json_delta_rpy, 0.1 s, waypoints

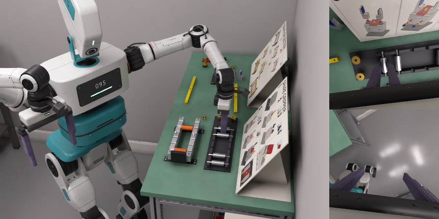R 381 -336 1145, 0 0 -100, 0 -100 0, 128. L 453 390 874, 1 0 -100, 57 -82 0, 18. Base. Camera 1356 -710 1956, -63 53 -57, 67 74 -5

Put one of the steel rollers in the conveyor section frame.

{"left": {"position": {"x": -7.4, "y": -6.5, "z": 47.8}, "rotation": {"roll": -0.2, "pitch": 0.2, "yaw": 0.0}, "grip": 0.00}, "base": {"forward": -0.6, "left": 0.0, "turn_left": 0.0}}
